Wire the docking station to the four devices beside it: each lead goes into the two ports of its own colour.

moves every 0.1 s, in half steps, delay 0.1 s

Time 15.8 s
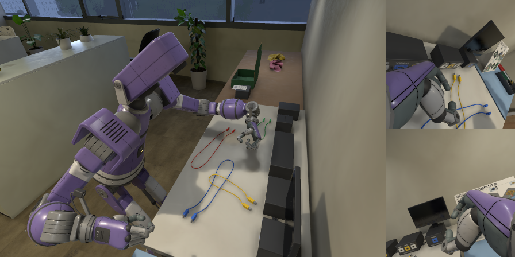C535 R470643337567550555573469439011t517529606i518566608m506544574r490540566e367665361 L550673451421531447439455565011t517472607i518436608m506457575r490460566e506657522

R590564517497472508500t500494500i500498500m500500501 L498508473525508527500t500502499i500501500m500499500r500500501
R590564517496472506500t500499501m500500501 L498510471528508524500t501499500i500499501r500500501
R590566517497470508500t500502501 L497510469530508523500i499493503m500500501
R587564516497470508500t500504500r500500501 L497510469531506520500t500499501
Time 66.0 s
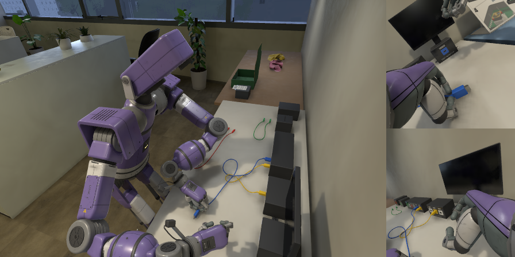C535 R511673355519560578597479493009t517530607i518564608m506544574r490540567e410663342 L497707390520597484413526543000t518465607i519444608m506456574r490460566e519652460

Lt500497500i500505500
Lt500497500
Lt500501499i500501499
Lt501494495i502507495m500500499r500500499
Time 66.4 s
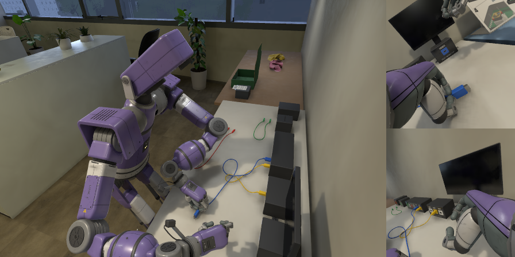C535 R511673355519560578597479493009t517530607i518564608m506544574r490540567e410663342 L497707390520597484413526543000t517464606i519447608m507456574r490460566e519652460

Lt502487491i503513490m500500497r500500497
Lt502482489i503517488
Lm500500497r500500497
Lt503481488i504518487m500500497r500500497
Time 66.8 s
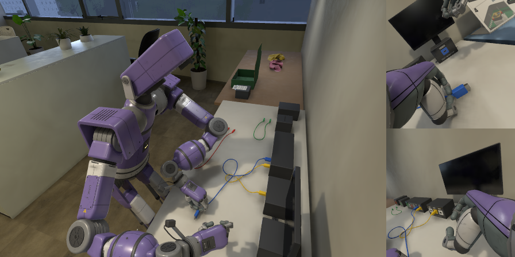C535 R511673355519560578597479493009t517530607i518564608m506544574r490540567e410663342 L497706390520596483413526543000t517464606i519448608m507456571r490460563e519652460

Lm500500497
Lm500500497r500499497
hold
Lt503481488m500500497r500499497
L500496500
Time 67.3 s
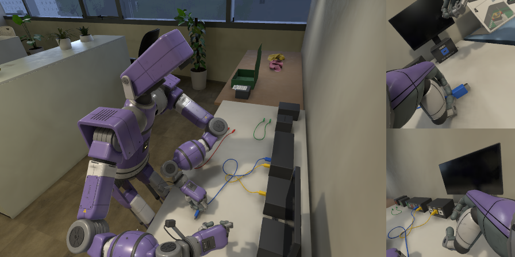C535 R511673355519560578597479493009t517530607i518564608m506544574r490540567e410663342 L497706390520597484413526543000t517463606i519448608m507456566r490459558e519652460

L503468497499496503500m500500497r500499498
L510440492497492508500
L513442490493486516500e514480508
L516458492490482523500m500499499r500499499
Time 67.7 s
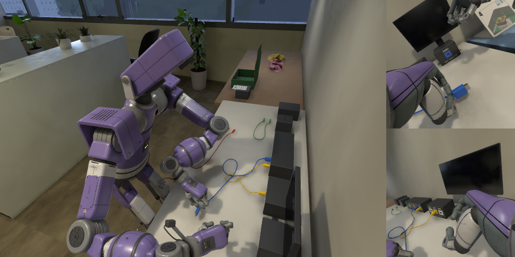C535 R511673355519560578597479493009t517530607i518564608m506544574r490540567e410663342 L498698389516597482410521538000t517463606i519448608m507456564r490458556e521649460

L515470490489478528500
L515476490489478528500
L516476487489478528500
L518480486489478528500
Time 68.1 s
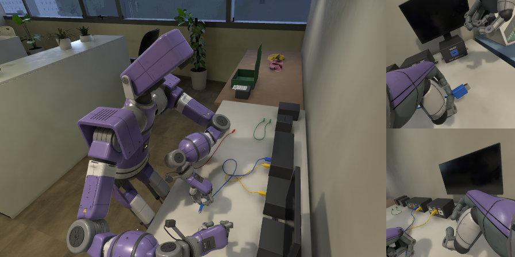C535 R511673355519560578597479493009t517530607i518564608m506544574r490540567e410663342 L501691386497597475402502520000t517463606i519448608m507455563r490457556e522650464

L520482486489476528500
L520484486489476528500
L521486483489478528500
L523488482489478526500e500506506
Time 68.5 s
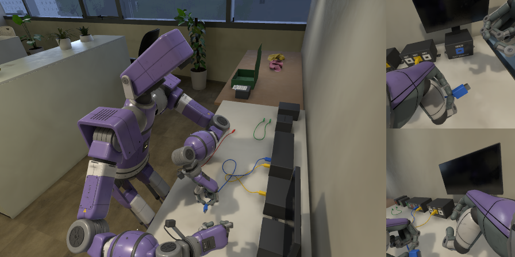C535 R511673355519560578597479493009t517530607i518564608m506544574r490540567e410663342 L504688383484593467401485506000t517463606i519448608m507455563r490457556e521653466

L524490484489478526500
L525492482489476528500
L525494482489476528500
L525496482489478526500
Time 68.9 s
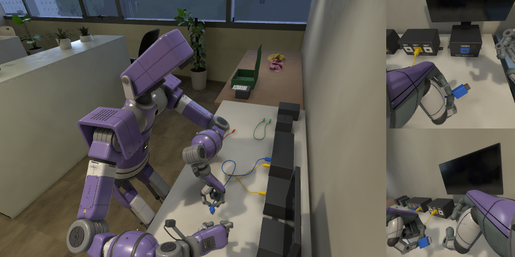C535 R511673355519560578597479493009t517530607i518564608m506544574r490540567e410663342 L509686379473586457406466491000t517463606i519448608m507455563r490457556e520655467

L525498482489478526500
L527500481489478528500
L525504482489478528500
L527504481489478528500
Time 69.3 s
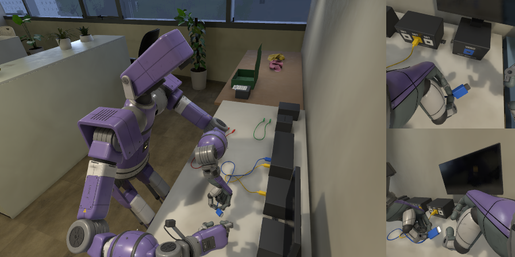C535 R511673355519560578597479493009t517530607i518564608m506544574r490540567e410663342 L514686374465576446417447480000t517463606i519448608m507455563r490457556e519658467

L525506482489476526500
L527506481489476526500e493508498
L525510482489478528500e493508498
L527510481489478528500
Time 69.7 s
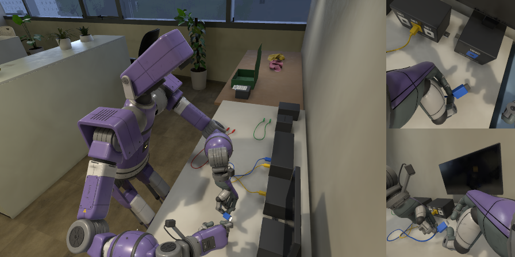C535 R511673355519560578597479493009t517530607i518564608m506544574r490540567e410663342 L519687370461564434433431473000t517463606i519448608m507455563r490457556e517660467

L525512482487476528500
L525512482489476526500
L526516484489476526500
L524516484489478526500
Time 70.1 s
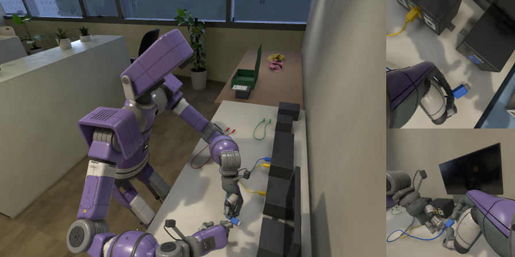C535 R511673355519560578597479493009t517530607i518564608m506544574r490540567e410663342 L525689366461550423453417469000t517463606i519448608m507455563r490457556e514663466

L525520486489478528500t503482489i505518485
L525520486489478528500
L523520487489478528500
L521522488489478526500
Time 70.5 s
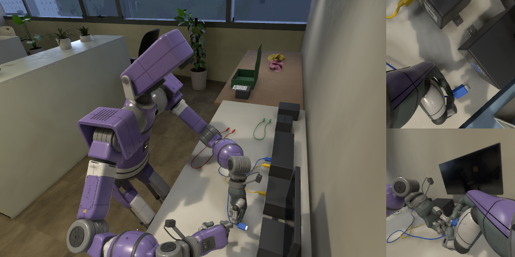C535 R511673355519560578597479493009t517530607i518564608m506544574r490540567e410663342 L530693362466535412479407471000t517463606i519448608m507455563r490457556e511665465

L527530485492484518500e500496494
L530536484495490510500e511484489
L523522489
hold
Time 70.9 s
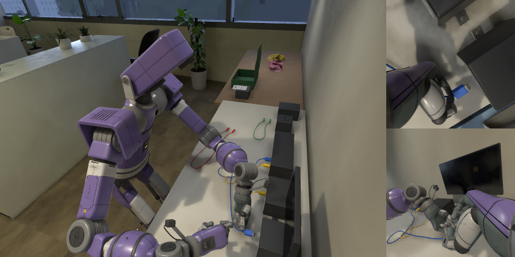C535 R512673355519560578597479493009t517530607i518564608m506544574r490540567e410663342 L535699359470529409488404473000t517463606i519448608m507455563r490457556e512664463

L500500500500498500500
hold
L500500500
L502500499
L508500499504502500500
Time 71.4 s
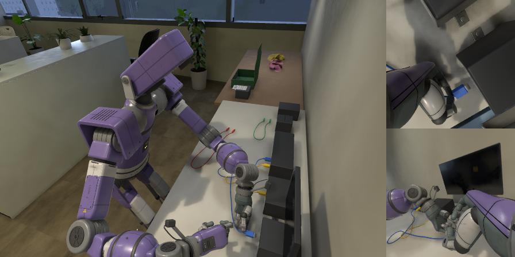C535 R512673355519560578597479493009t517530607i518564608m506544574r490540567e410663342 L535699359470530409488405473000t517463606i519448608m507455563r490457556e512664463

L516500496507502502500e513472484
L519498495e516470485
L519500495e513476489
Lt503480488
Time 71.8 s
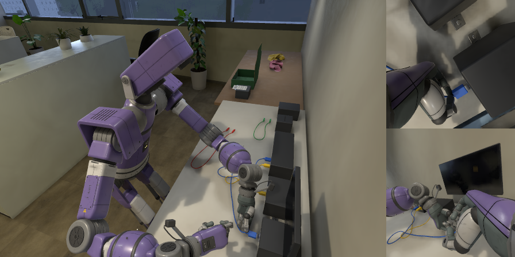C535 R512673355519560578597479493009t517530607i518564608m506544574r490540567e410663342 L538699359469532410489405470000t517463606i519448608m507455563r490457556e514659460

hold
L506500500
hold
L506500500500500500500
L512500498500504500500
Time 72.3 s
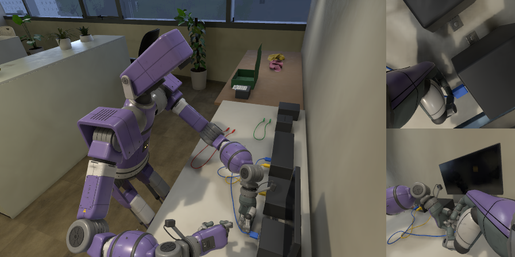C535 R511673355519560578597479493009t517530607i518564608m506544574r490540567e410663342 L539699358469532410489405470000t517463606i519448609m507455563r490457556e514658460

L520498496500508500500
L522498496e511472485
L522498496e513474490
L521498498e510480494
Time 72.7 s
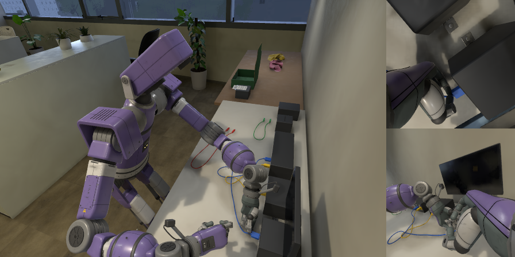C535 R511673355519560578597479493009t517530607i518564608m506544574r490540567e410663342 L540699358465532412488405470000t516462606i519447609m507455563r490457556e516654457

L522498500e507486495
Le505488496
Lt505481487i505520484
hold
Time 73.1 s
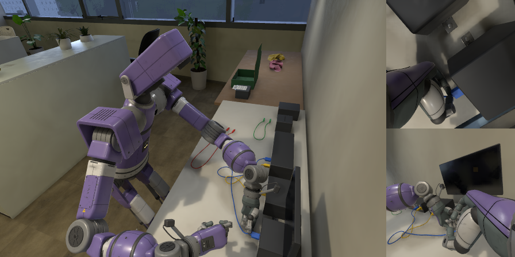C535 R511673355519560578597479493009t517530607i518564608m506544574r490540567e410663342 L540699358465532412488405470000t515462607i519447609m507455563r490457556e516653457

hold
L524496501
L526494501
L528494500
hold
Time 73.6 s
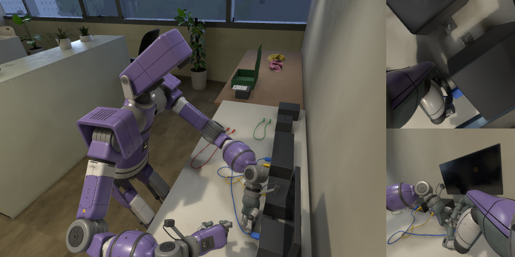C535 R511673355519560578597479493009t517530607i518564608m506544574r490540567e410663342 L540699357465532412488405470000t514462607i519447609m507455563r490457556e516653457

hold
L516496502e511490506
L507498502e514494514
L501498502e511496513
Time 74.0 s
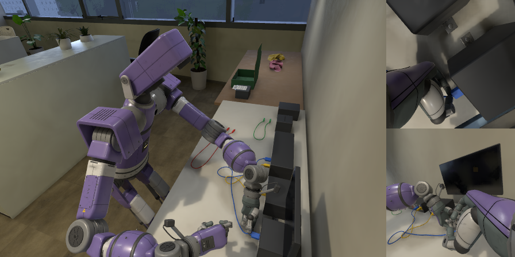C535 R511673355519560578597479493009t517530607i518564608m506544574r490540567e410663342 L540699358466532412488405470000t515462607i519447609m507455563r490457556e517653458

L499498503e507496508
L498498501
hold
hold
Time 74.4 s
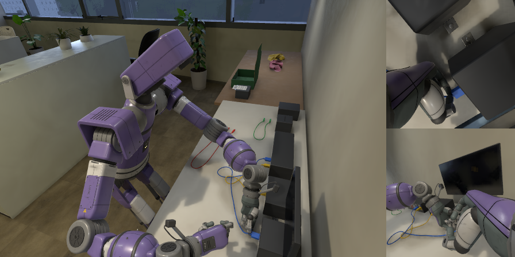C535 R512673355519560578597479493009t517530607i518564608m506544574r490540567e410663342 L540699358466532411488405470000t516462607i519447609m507455563r490457556e518652459

Lt504482489i504517486m500500501r500500501
Lt503492495i502507493m500502503r500502504
L499500503t502503499i500494497m500501509r500503507
Lt501508502i498489499m499499508r500501505
Lt500510503i498488500m499500506r500501506
